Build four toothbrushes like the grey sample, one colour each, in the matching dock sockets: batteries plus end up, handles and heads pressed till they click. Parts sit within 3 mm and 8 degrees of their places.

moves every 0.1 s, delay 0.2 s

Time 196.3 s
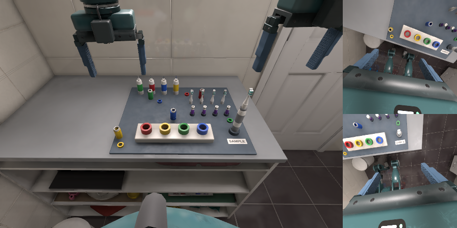C542 R560537328500600501599500510110e607485269 L469548338500600500599500510110e412504291 E495543

hold
B501498497
B505493489
B510487478
B515481468
B519475459
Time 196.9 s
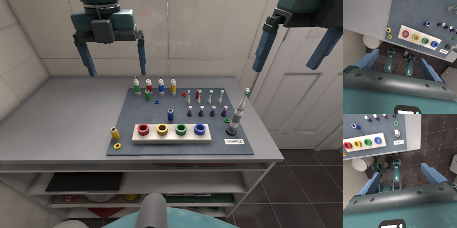C542 R560537328500600501599499510110e607485269 L469548339500600500599500510110e413504291 E495543

B523470452
B525466447
B525465444
B525464443
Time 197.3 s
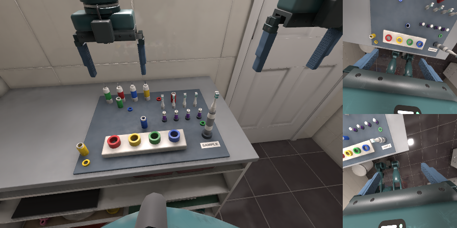C542 R560537328500600501599500510110e604485269 L469548338500600500599500510110e409504287 E495543

B524465444
B523467447
B521472453
B518477461
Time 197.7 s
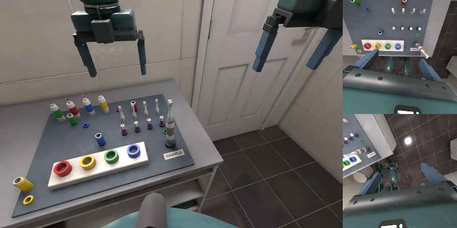C542 R560537328500600501599500510110e607485269 L469548338500600499599500510110e412504290 E495543

B514481469
B510487479
B505494490
hold
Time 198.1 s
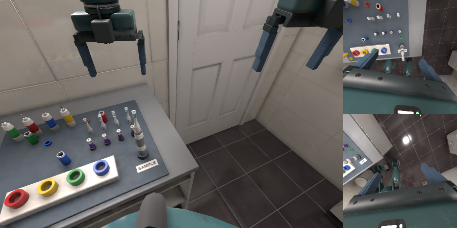C542 R560537328500600501599500510110e606485269 L469548338499600499599501510110e411504290 E495543

hold
hold
hold
hold
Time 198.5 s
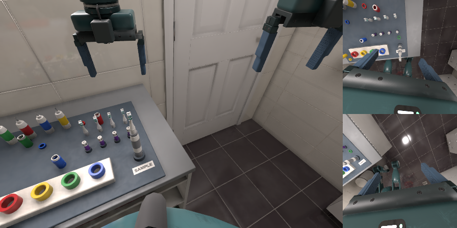C542 R560537328500600501599500510110e607485269 L469548338500600500599500510110e412504291 E495543

hold
E504500
E524499
E554499
E585498
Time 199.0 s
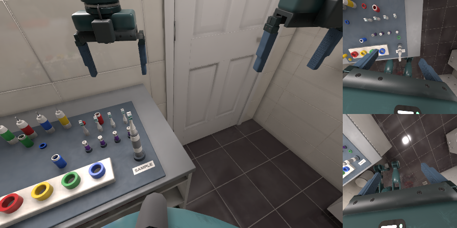C542 R563537326500600501600500507110e608485266 L472548339500600500600500507110e414504293 E496543

E603498
E602498
E581498
E549499
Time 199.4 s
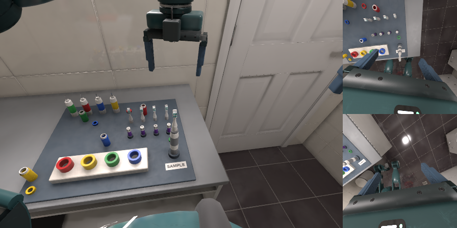C542 R599537291501600501593500464110e613485217 L522548341500600500593500464110e450504325 E522542

hold
hold
hold
hold
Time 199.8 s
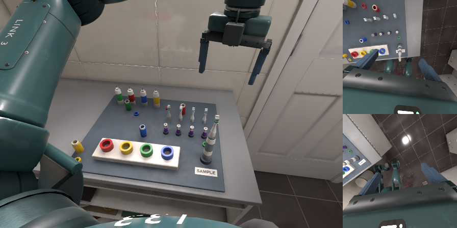C541 R605537279501600501588500453110e611485204 L536548338500600500588500453110e462504330 E529542

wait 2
L494498501500499500460
L487499503500499500460
L475508506500498500460
L465520508500496500460
